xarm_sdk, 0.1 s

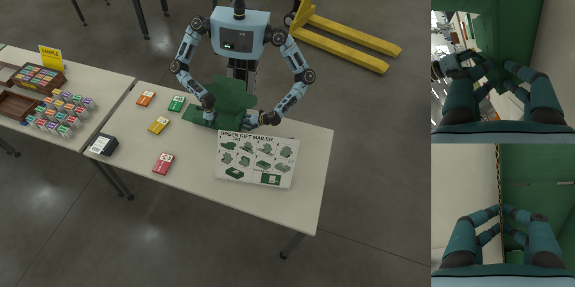R 437 -77 850, 0 0 -100, -99 11 0, 0, tips 18 -8 127, 19 5 126, -19 5 127, -19 -7 127. L 407 122 878, -6 -83 -56, 5 55 -83, 12, tips 18 9 128, 19 -19 131, -19 -19 131, -19 9 128. Base. Camera 1423 316 2190, -52 -20 -83, -29 96 -4
right.set_servo_cartesian([436.6, -77.2, 849.9, 179.9, 0.2, -96.3])
right.set_gripper_position(0)
right.move_thumb(18.5, -8.4, 126.8)
right.move_index(18.6, 4.5, 126.5)
right.move_middle(-18.6, 5.4, 126.6)
right.move_ring(-18.6, -7.4, 127.2)
left.set_servo_cartesian([406.6, 122.1, 877.9, -123.8, 0.7, 175.5])
left.set_gripper_position(92)
left.move_thumb(18.5, 9.3, 128.0)
left.move_index(18.6, -19.0, 131.2)
left.move_middle(-18.6, -18.7, 131.2)
left.move_ring(-18.6, 8.5, 127.8)
base.move(0.0, 0.0, 0.0)

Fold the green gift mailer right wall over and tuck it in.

right.set_servo_cartesian([436.9, -76.8, 844.9, 179.9, 0.1, -96.1])
right.move_thumb(18.6, 6.7, 119.4)
right.move_index(18.6, -17.2, 111.9)
right.move_middle(-18.6, -16.6, 112.5)
right.move_ring(-18.6, 18.0, 110.9)
left.set_servo_cartesian([407.5, 120.3, 870.8, -124.2, 0.2, 175.5])
left.set_gripper_position(0)
left.move_thumb(18.5, 5.2, 126.2)
left.move_index(18.6, 2.1, 123.3)
left.move_middle(-18.6, 2.0, 122.5)
left.move_ring(-18.6, -2.2, 123.2)
base.move(0.3, 0.0, 0.0)
